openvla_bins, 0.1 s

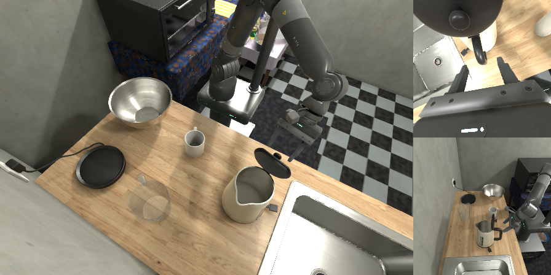R 235 41 643, -37 77 52, -73 -59 34, 66. Camera 772, 5 -54 -84

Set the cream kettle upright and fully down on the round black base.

128 129 129 128 128 128 146
